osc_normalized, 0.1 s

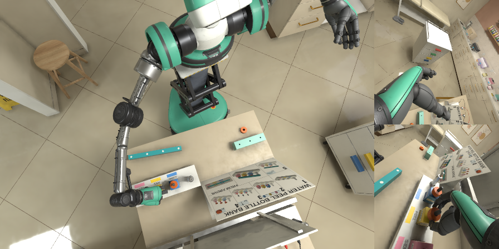R 517 -497 122, 1 0 -100, 36 93 0, 31, tips 15 23 124, 24 69 125, 7 69 125, -10 40 66, -22 39 59. L 384 315 545, 86 -39 -34, -22 -87 44, 96, tips 15 12 123, 21 -106 124, 4 -106 125, -13 -107 122, -28 -104 102. Base. Camera 543 -349 1110, -24 12 -96, 45 89 0

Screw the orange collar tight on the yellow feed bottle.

[0.000, 0.000, 0.000, 0.000, 0.000, 0.000, 0.66, -0.001, -0.053, 0.001, 0.001, 0.037, 0.001, 0.000, 0.000, 0.000, 0.000, 0.000, 0.000, 0.000, 0.000, 0.000, 0.000, 0.000, 0.000, 0.000, 0.000, 0.000, -1.00, 0.000, 0.000, 0.000, 0.000, 0.000, 0.000, 0.000, 0.000, 0.000, 0.000, 0.000, 0.000, 0.000, 0.000, 0.000, 0.000, 0.000, 0.000]
